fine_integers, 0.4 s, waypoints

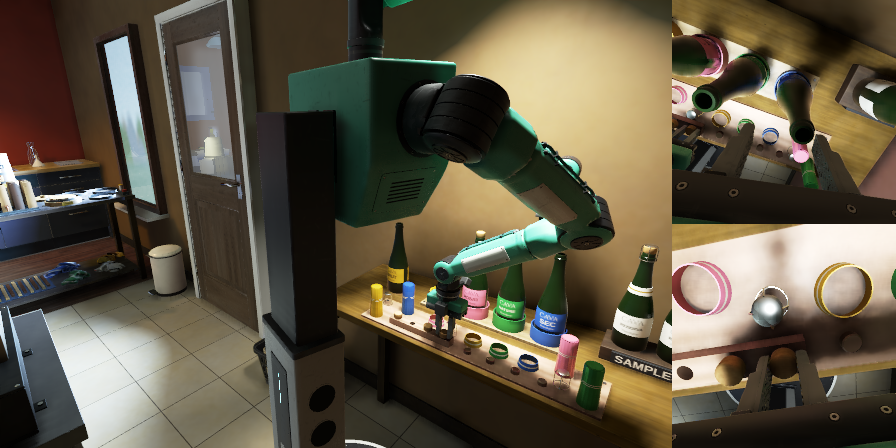R 356 4 39, 0 1 -100, 29 -96 -1, 26. L 629 -135 316, 0 0 -100, 45 -89 -1, 61. Base. Camera -431 -683 700, 49 82 -30, 85 -52 -2
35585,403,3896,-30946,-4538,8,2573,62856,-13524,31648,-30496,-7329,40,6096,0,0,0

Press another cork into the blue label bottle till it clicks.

36235,18,7783,-30945,-4533,0,0,59266,-1223,33258,-30687,-6474,51,6096,10,-11,-3
